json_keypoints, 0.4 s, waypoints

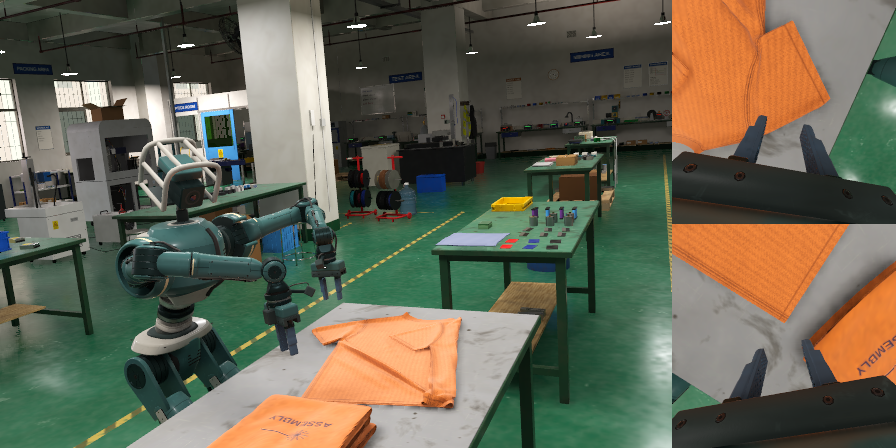R 546 -245 947, 10 1 -100, 85 -52 8, 45. L 409 262 928, 7 1 -100, -100 2 -7, 44. Base. Camera 1394 -1519 1512, -46 87 -16, 89 45 -9
{"right": {"points": [534.8, -246.4, 1066.6, 518.8, -228.0, 944.7, 574.1, -262.0, 949.7]}, "left": {"points": [400.5, 260.8, 1047.7, 377.4, 262.2, 925.7, 440.8, 261.2, 930.3]}, "base": [0.0, 0.0, 0.000]}

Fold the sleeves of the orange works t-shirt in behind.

{"right": {"points": [566.4, -231.3, 1028.1, 537.6, -226.5, 907.3, 602.4, -232.6, 909.1]}, "left": {"points": [355.1, 239.7, 999.6, 324.9, 241.5, 879.2, 388.4, 239.2, 880.0]}}
